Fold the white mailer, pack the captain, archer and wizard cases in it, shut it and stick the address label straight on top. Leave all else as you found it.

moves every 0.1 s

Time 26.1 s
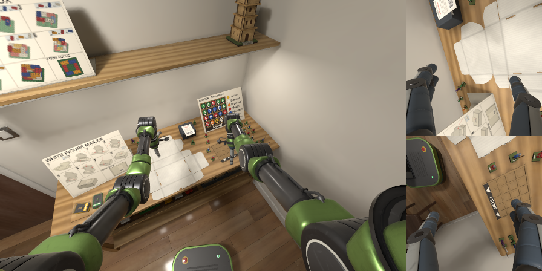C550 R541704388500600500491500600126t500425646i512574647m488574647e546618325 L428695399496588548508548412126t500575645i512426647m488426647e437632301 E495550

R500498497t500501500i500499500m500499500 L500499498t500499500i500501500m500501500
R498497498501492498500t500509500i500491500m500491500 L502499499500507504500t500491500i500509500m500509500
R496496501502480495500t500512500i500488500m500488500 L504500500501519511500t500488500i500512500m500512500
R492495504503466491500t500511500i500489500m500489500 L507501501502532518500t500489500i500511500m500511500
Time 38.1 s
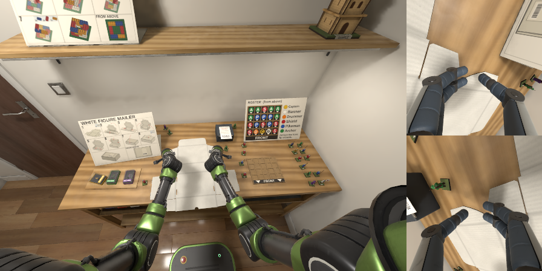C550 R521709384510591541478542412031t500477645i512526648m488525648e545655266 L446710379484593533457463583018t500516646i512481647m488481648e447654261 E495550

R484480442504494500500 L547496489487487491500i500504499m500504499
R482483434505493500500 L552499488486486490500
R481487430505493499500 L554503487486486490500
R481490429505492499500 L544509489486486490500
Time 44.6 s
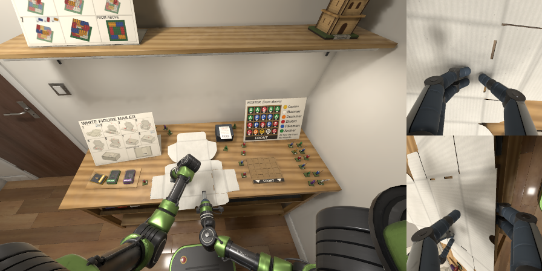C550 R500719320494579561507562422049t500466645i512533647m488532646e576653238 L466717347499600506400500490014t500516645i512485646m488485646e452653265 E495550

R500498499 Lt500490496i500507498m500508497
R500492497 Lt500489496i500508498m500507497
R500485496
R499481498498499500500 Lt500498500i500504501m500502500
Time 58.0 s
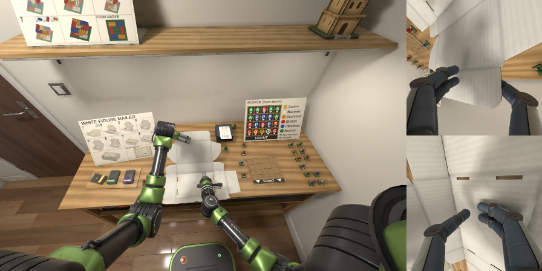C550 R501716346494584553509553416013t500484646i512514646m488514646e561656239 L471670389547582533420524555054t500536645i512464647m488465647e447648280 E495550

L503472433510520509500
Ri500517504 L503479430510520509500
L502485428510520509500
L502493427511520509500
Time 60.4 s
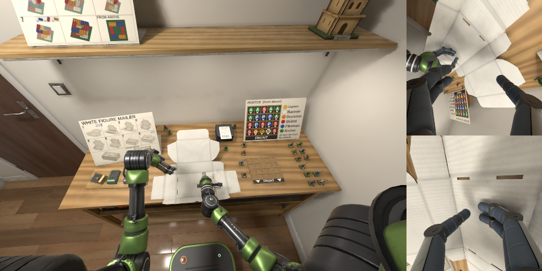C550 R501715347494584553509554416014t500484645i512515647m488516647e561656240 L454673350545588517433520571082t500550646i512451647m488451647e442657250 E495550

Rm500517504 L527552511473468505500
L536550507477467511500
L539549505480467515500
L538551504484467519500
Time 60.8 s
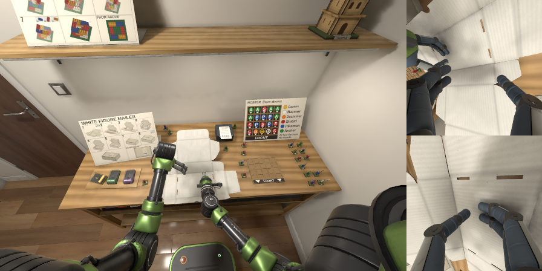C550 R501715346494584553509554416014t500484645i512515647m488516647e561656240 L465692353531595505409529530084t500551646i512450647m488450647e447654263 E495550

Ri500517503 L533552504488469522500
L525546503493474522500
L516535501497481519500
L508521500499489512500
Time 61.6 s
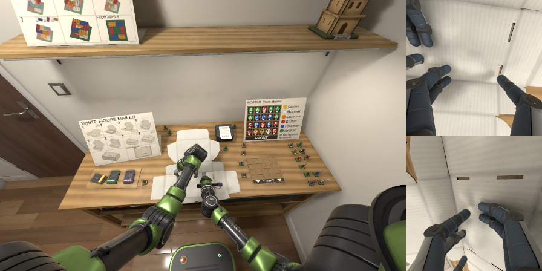C550 R500715346493584553509554416014t500484645i512515646m488515647e561656240 L475711354500600500400500491084t500551646i512450647m488450647e458648277 E495550

L499502499
L499510499
R502506498t500495500i500521503m500521504 L499520499500501500500
R502493495t500487500i500532501m500531502 L500523500
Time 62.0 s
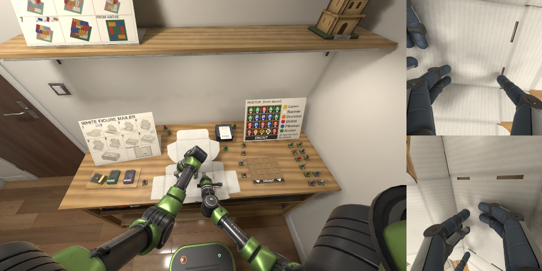C550 R500715346493584553509554416018t500482645i512517647m488517647e561656239 L474716354500600500400500491084t500551646i512450647m488450647e458648277 E495550

R502477490500501499500t500485500i500536500m500536501 L500521500
R502462479501501500500i500533499m500533499 L500513499
R500453470502501500500i500514498m500517497
R500455460i500489500m500490499
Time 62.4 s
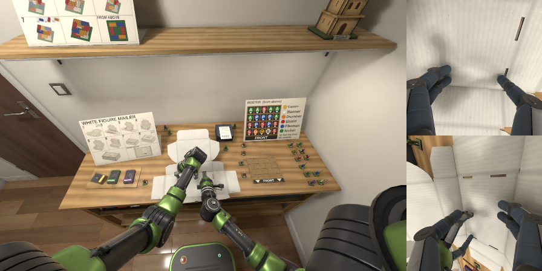C550 R501702339494584554508555417064t500469645i512550646m488550647e566655236 L475717355501600501400501492083t500551645i512451646m488451646e458648279 E495550

R500464452501501500500i500481500m500482499 Li500498500
R500481445501501500500i500482500m500482500
R501498443501501500500m500489499 Li500498501
R501522457501501500500m500495500
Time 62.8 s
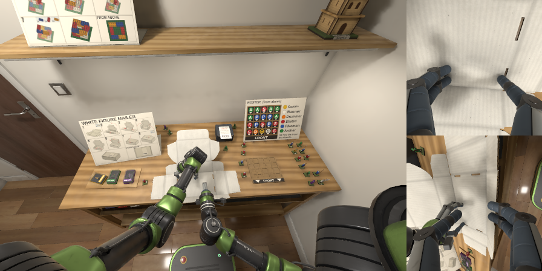C550 R501696319495583556508556418046t500469645i512531647m488532647e580652235 L474717355500600501400501492083t500551645i512451646m488451646e458648278 E495550

R501538477501501500500 Li500497501
R499540499501501500500 Lt500499500
R498531512
R498517513
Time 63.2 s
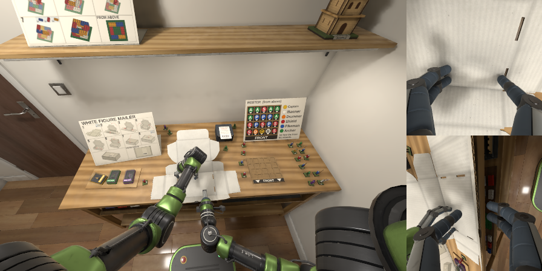C550 R501708318495582557507558419045t500469645i512531647m488530647e581652237 L474717355501600500400501492083t500551645i512451646m488450646e458648278 E495550

Lm500498501
R500502502 Lt500499501i500496501
hold
hold
R500494507 Li500496501
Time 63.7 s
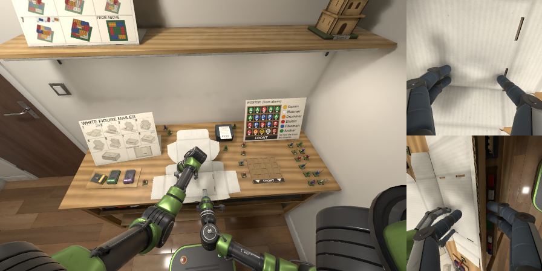C550 R501709319495582557507557418045t500469645i512531647m488530647e580652237 L474717355501600501400501492083t500551645i512451646m488450646e458648278 E495550

R500488514
R499486519t500505499i500496499m500496499
R498488520t500503500i500497500m500496500
R498491521t500505499i500496499m500495499 Li500495501
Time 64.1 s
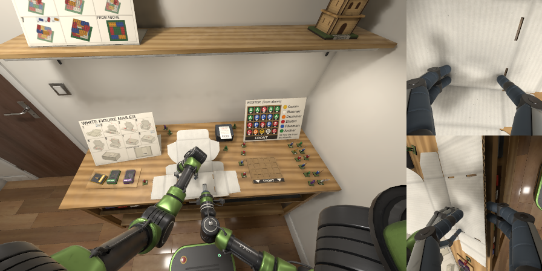C550 R501705325495582557507557418040t500472645i512529646m488529647e577653235 L474717355501600500400501492083t500551645i512451646m488450647e458648278 E495550

R498493522501500500500t500512497i500490498m500490498
R498498522503500500500t500520492i500483495m500483495
R497501521506500500500t500521492i500482495m500482495
R497505519508500501500t500509496i500490497m500490497
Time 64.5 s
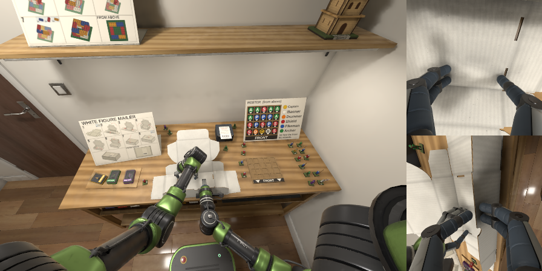C550 R500704333495579561507561421007t500491638i512515643m488515643e573654235 L474717355501600500400501492083t500551645i512451647m488450647e458648278 E495550

R499509518508500501500t500496502i500500501m500499500 Lt500500501i500495501
R499511516507500501500t500499503i500497501m500496500
R499512513t500501502i500496501m500495500
R499512511502500500500t500505500i500495500m500494500
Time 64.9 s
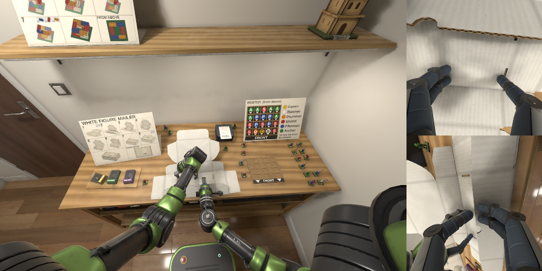C550 R500707338494575566506566426005t500490641i512513643m488512643e570655237 L474717355501600501400501492083t500551646i512451647m488450647e458648279 E495550

R499511510t500505499i500494499m500494499 Li500494501
R499508508t500490505i500506504m500508504
Ri500509505m500511505
Ri500512506m500514506
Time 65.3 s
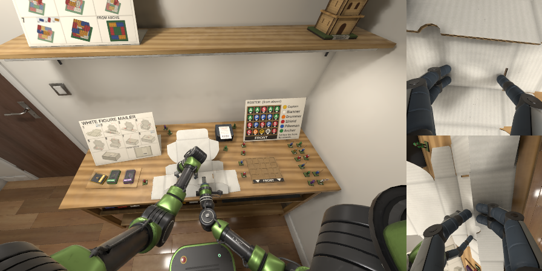C549 R500708339494574567506567426010t500484645i512512643m488510643e568655238 L474717356501600501400501491083t500551646i512451647m488450647e458648279 E495550

Ri500512506m500514506
Ri500513506m500515506
Ri500513506m500516506 Lt500501499i500494500
Ri500514506m500517506 Lm500499499
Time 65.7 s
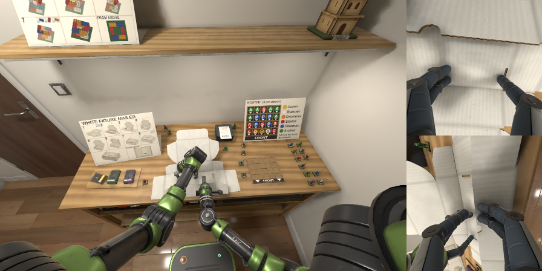C549 R500708340494574567506567426014t500481645i512513645m488512645e568655238 L474717356501600501400501491083t500551646i512451647m488450647e458648279 E495550

Ri500515506m500518506
Ri500516505m500519505 L500512497499501501500i500493500
Ri500516505m500519505 Lt500500501
Ri500517505m500520505 L499512497
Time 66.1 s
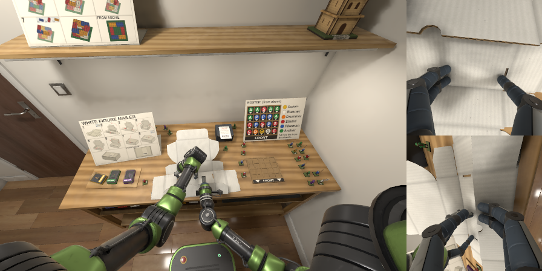C549 R500707340494574567506567426016t500481645i512515646m488514646e568655238 L474717356501600501400501491084t500551645i512451646m488449646e458648279 E495550

Ri500517505m500520505 L499512497m500501500
Ri500518505m500521505
Ri500518505 Li500493501
R500504498497500500500t500492500i500527503m500530503
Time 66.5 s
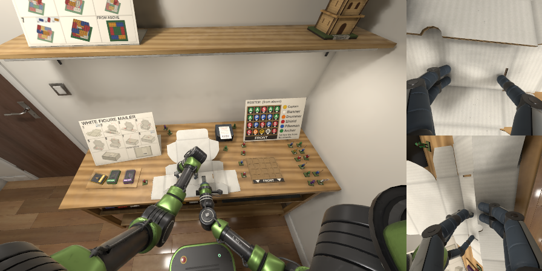C549 R500707340494574567506567426017t500481645i512515646m488516646e568655238 L474717356501600501400501491084t500551645i512450646m488450646e458648279 E495550

R501495491494500499500t500484500i500539501m500541500
R503489486488500498500t500481500i500544498m500546497
R505487486481500498500i500533495m500534494 Li500493501
R506491486474500498500t500492500i500510497m500498499 Lt500501501
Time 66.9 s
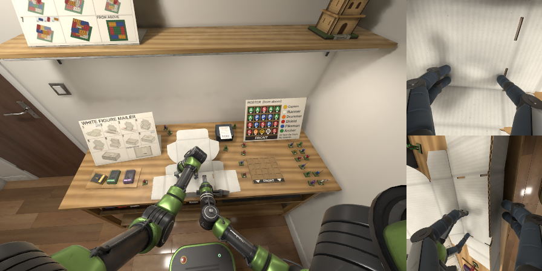C550 R501704334496584553507553416080t500463646i512559646m488562645e570654235 L474717355501600500400501491084t500551645i512450646m488450646e458648278 E495550

R506499486470500497500i500487500m500482501 Lm500500501
R506509490468499497500i500479502m500477502
R507520496466499497500i500482501
R506523501471499498500
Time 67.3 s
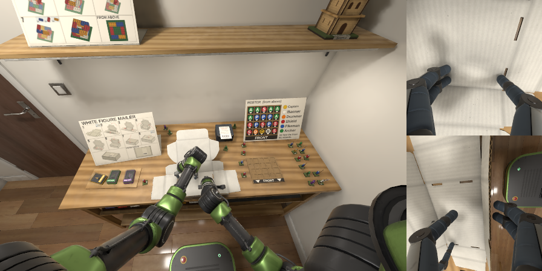C550 R504708330499599516508516402062t500461646i512541647m488540647e563656238 L474717355500600501400501491083t500551646i512450647m488450647e458648279 E495550

R503518502479499499500
R501510500488500499500i500498500
R500504500 Li500492501
Lt500502500
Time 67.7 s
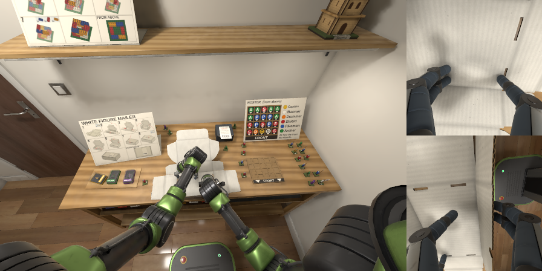C550 R505712330500600502508502400061t500461646i512538646m488539647e558657242 L474717355501600500400501491083t500551646i512450647m488450647e458648278 E495550

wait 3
Li500492500
R500502501
hold
Lt500502500m500500499
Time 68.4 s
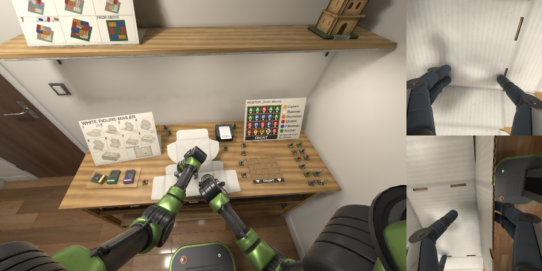C550 R505712330500600502508502400060t500461646i512538646m488539647e558657243 L474717355501600500400501491083t500551646i512450647m488450647e458648278 E495550

hold
Li500491500
hold
L499510497
L499501498
R500501501 L499488499m500500501
R499508504496500500500 L500470499
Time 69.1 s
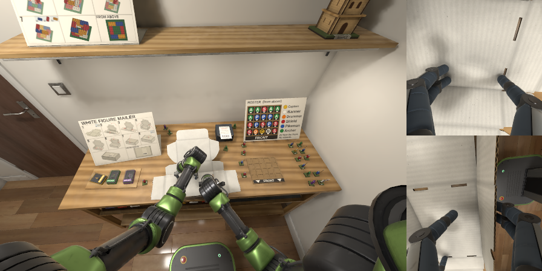C550 R505712330500600502508502400060t500461646i512538646m488539647e558657242 L474716354501600500400501492088t500552646i512444647m488450646e458648277 E495550

R499514507492500499500 L499454499501501500500t500496500i500501500m500506501
R500516508489500499500 L491454495501504497500t500489500i500510500m500512500
R499512508488500499500 L480461493500507492500t500488500i500511500
R499508506 L468466491500510488500t500490500i500511500m500504500
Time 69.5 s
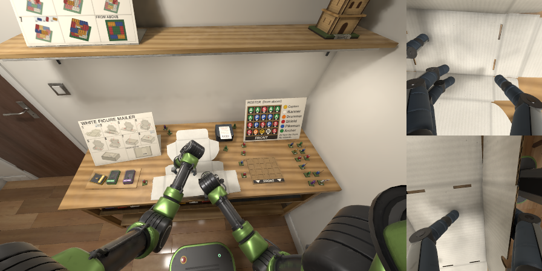C550 R504716333500600491508491401057t500464645i512538646m488539647e552657248 L471701353504600501400504496073t500544646i512449647m488459647e455650273 E495550

R499508504495499499500 L459468490500511485500t500495500i500511500m500503500
Rt500493501 L453470490500512484500t500497500i500502500m500504500
Rt500491502m500499500 L449475491500513484500t500487498i500508500m500512499
Rt500489502 L447484498500513484500t500499500i500505500m500501500
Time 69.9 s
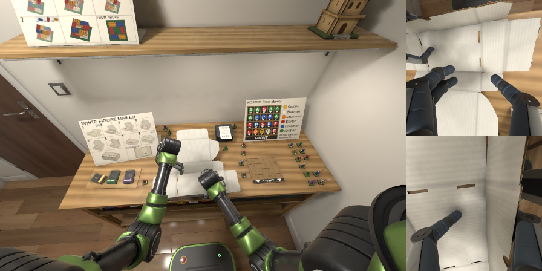C550 R504716335501599488509488401053t500468644i512539647m488539647e551657251 L456690350524597498403524510060t500537645i512457647m488464647e447653267 E495550

Rt500487502 L448494507501513484500t500502500
Rt500485503 L456510520501513484500
Rt500484503m500498500 L466524530501513484500
Rt500483503i500499500 L480536536501513484500
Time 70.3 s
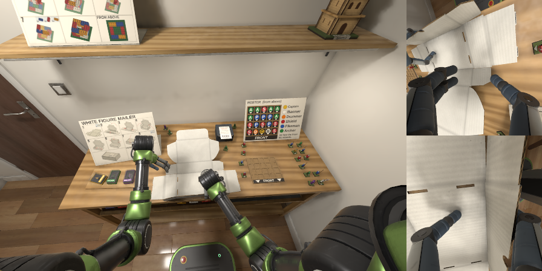C550 R505716335501599489508488401054t500468644i512539647m488539647e551657251 L441692356543590493414543526059t500539645i512462647m488463647e439652272 E495550

Rt500481502 L492541535501512484500
R500509499497500500500t500480502 L502538528501510487500
Rt500480501 L506530520501507490500
Rt500480501m500500501 L506518511501504495500
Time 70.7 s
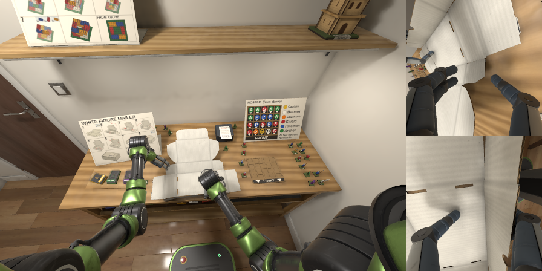C550 R504716335501599489508489401055t500466645i512538647m488538647e552657251 L440705366557581486427558537060t500539645i512462647m488462647e435647283 E495550

Rt500479501m500500501
Rt500478501m500501500
Rt500477501
Rm500500499 L501500501500500500500
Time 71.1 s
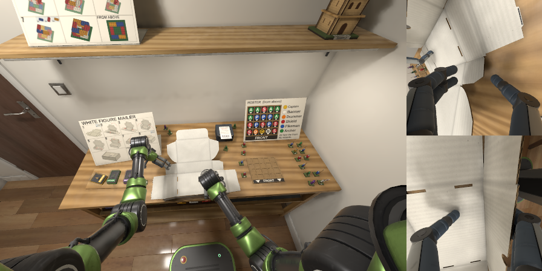C550 R504716335501599489508489401057t500464645i512538647m488538647e552657251 L440706368558580486429558539060t500539645i512462647m488462647e435646284 E495550

Rt500477500
Rt500477500 L505504502
R501510500 L515511502
L525514502
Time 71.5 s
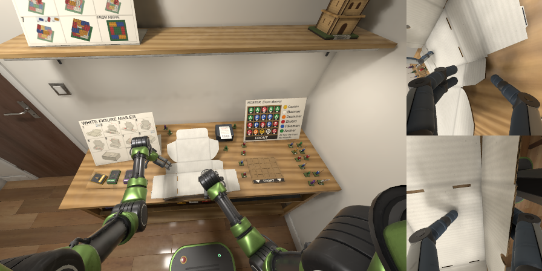C550 R504716335501599489508489401060t500461646i512538647m488538646e552657251 L442708368558580486429559539060t500539645i512462647m488462647e436646284 E495550

L532513500
L529505497502497499500
Rt500481499 L517496492505492498500
L506488487508487496500
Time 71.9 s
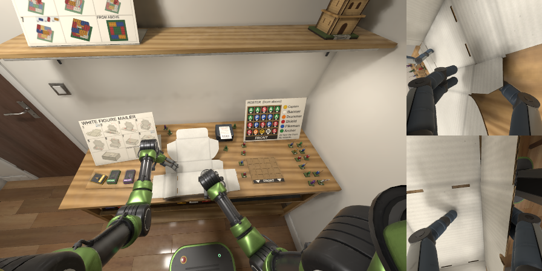C550 R504716335501599489509489401061t500460646i512538647m488538646e552657251 L452710367559580490428558537060t500539645i512462647m488462647e439648280 E495550

L502484484509485495500
Rt500483499 L506483483509485495500
Rt500484500 L511483485510485495500
Rt500485500 L515484488510485495500t500499500
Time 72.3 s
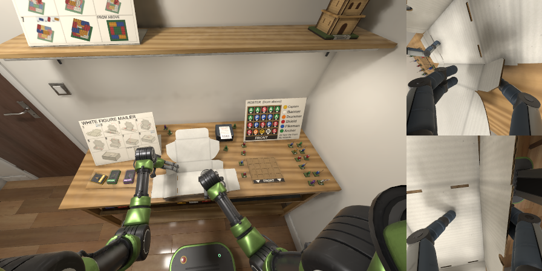C550 R504716335501599489509489401064t500457645i512538647m488538646e552657251 L454704361564576511425558530061t500541646i512462647m488462647e440654265 E495550

Rt500486500 L519486490510485495500t500498500
Rt500487500 L522489493509486495500
L524493496508487495500
Rt500488501 L525496499507489496500t500497500
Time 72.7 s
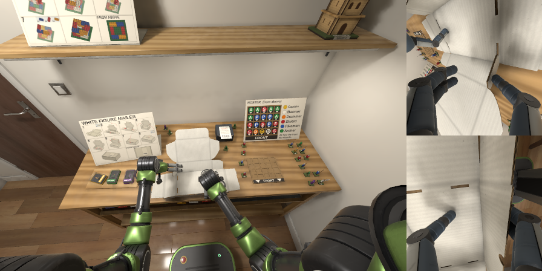C550 R504716335501599489509489401064t500457645i512538647m488538646e552657251 L461699359564570531423560524061t500540646i512462647m488462647e442657252 E495550

Rt500489501 L526500502
L525504506
Rt500490501 L523508510
L521511512
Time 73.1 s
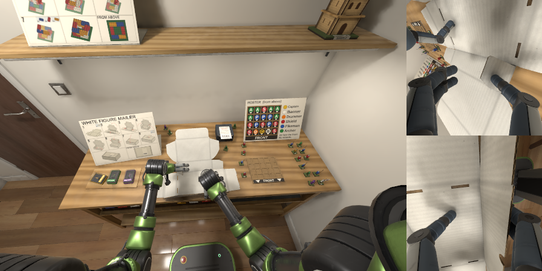C550 R504716335501599489509489401063t500458646i512538647m488538646e552657251 L470700360563568538423560521060t500539646i512462647m488462647e443657250 E495550

Rt500491501 L517514514
L512513513
Rt500491501 L507508509
Rt500491501 L503504503
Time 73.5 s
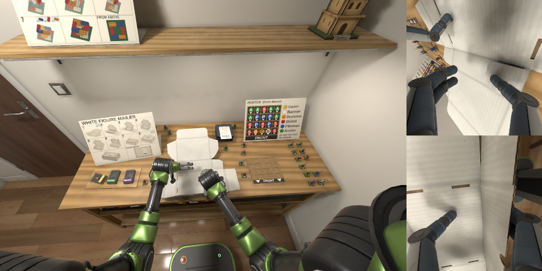C550 R504716335501599489509489401062t500459646i512538647m488538646e552657251 L475704364564568537423560521059t500538646i512462647m488462647e444656254 E495550

Rt500492501
L500496495499499499500
L500486485496497498500
Rt500492501 L497475475494495497500t500501500
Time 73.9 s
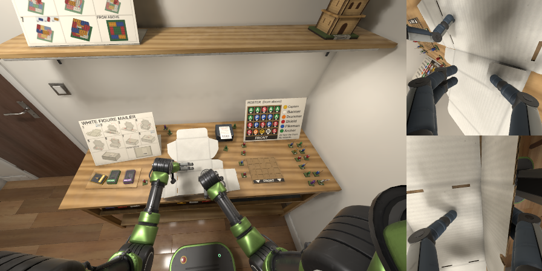C550 R504716335501599489509489401061t500459646i512538647m488538646e552657251 L475702362564567537424561519058t500538646i512462647m488462647e444656253 E495550

Rt500493501 L493465467492494497500t500501499
L488464461492494497500
L484471454491494496500t500501500
L482483448491494496500
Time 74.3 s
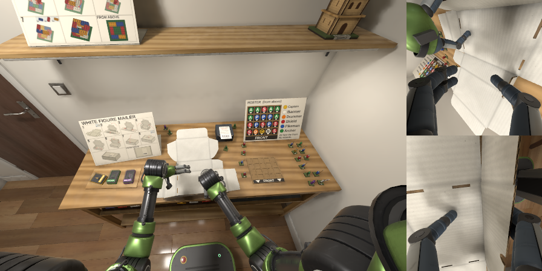C550 R504716335501599489509489401061t500460646i512538647m488538646e552657251 L471690349563569536425566507059t500539645i512462647m488462647e442657243 E495550

Rt500493501 L482493445491494496500
Rt500494501 L482499443491494497500
L483502442492494497500
L483505442492493496500
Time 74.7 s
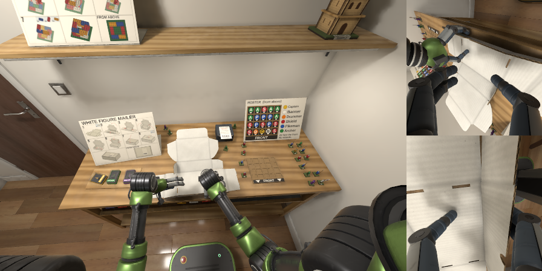C550 R504716335501599489509489401061t500460646i512538647m488538646e552657251 L464689328563570534428569494060t500539645i512462647m488462647e442656226 E495550

L484509444491493496500
Rt500495501 L487519453491494496500
L492536472491494497500
L496546490492494497500
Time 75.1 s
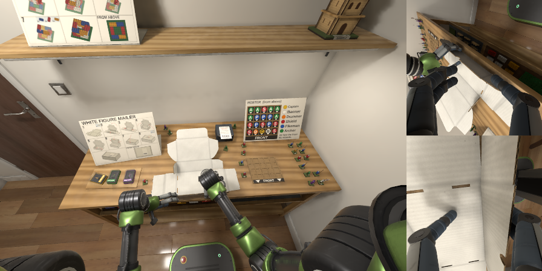C550 R504716336501599489509489401062t500459646i512538647m488538646e552657252 L459695311564570532432571481060t500539645i512462647m488462647e446653212 E495550

Rt500496501 L498542505492494497500
L497528514493497498500
Rt500496501 L493512520495503499500
Rt500496501 L491499523498509500500
